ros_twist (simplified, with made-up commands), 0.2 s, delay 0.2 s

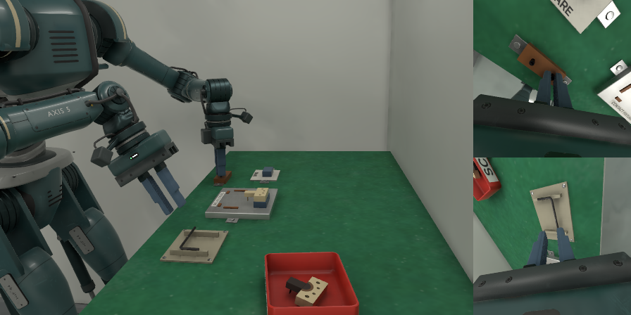R 392 -210 77, 50 0 -86, -86 0 -50, 18. L 387 184 31, -1 0 -100, 47 -88 0, 7. Base. Camera 654 -930 336, -19 95 -23, 98 19 -4

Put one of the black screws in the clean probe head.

right_twist: {linear: {x: 0.000, y: 0.000, z: 0.000}, angular: {x: 0.00, y: 0.00, z: 0.00}}
right_gripper: {position: 0.018}
left_twist: {linear: {x: 0.000, y: -0.004, z: 0.043}, angular: {x: 0.00, y: 0.00, z: 0.02}}
left_gripper: {position: 0.000}
cmd_vel: {linear: {x: 0.000, y: 0.000}, angular: {z: 0.00}}
